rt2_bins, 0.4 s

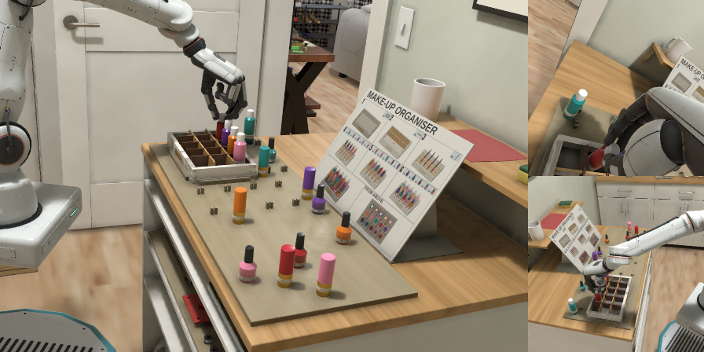R 516 396 134, 2 -1 -100, 100 10 1, 10, tips 22 50 176, 34 81 178, 9 83 177, -15 61 80, -31 59 73. Camera 702 -1221 668, -3 92 -40, 99 7 8

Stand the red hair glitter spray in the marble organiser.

0 128 128 125 128 128 128 255 128 126 129 128 129 128 128 128 128 128 128 128 128 128 128
